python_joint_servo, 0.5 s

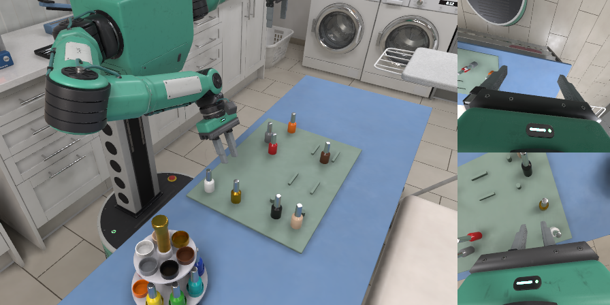R joints 100 41 -113 132 -121 80 108, 488 -167 117, 42 -9 -90, -21 -98 1, 30. L joints 107 91 -78 133 110 -111 45, 338 422 310, 1 0 -100, 0 100 0, 110. Torso joints 614. Base. Camera 881 -823 721, -41 68 -61, 85 52 1
right.servo_j([1.741, 0.724, -1.979, 2.307, -2.119, 1.390, 1.887])
right.gripper.move(0.030)
left.servo_j([1.873, 1.595, -1.369, 2.318, 1.914, -1.934, 0.784])
left.gripper.move(0.110)
torso.move(0.614)
base.move(0.000, 0.000, 0.000)

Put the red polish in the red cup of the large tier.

right.servo_j([1.708, 0.410, -1.897, 2.118, -2.054, 1.372, 1.841])
left.servo_j([1.872, 1.597, -1.369, 2.319, 1.914, -1.933, 0.784])
